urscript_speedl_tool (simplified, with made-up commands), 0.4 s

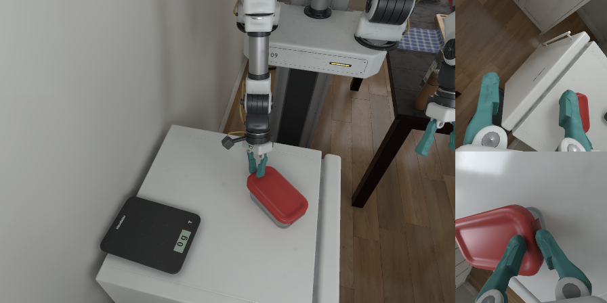R 86 714 545, 2 91 -42, -57 36 74, 13. L 438 497 442, 0 91 -41, -96 -12 -26, 72. Camera 798, 1 76 65, 100 -1 0

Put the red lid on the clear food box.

right: speedl(in_tool([-0.003, 0.014, 0.014, 0.13, -0.01, 0.04]), a=5)
right: rq_move(255)
left: speedl(in_tool([0.000, 0.000, 0.000, 0.00, 0.00, 0.00]), a=5)
left: rq_move(0)
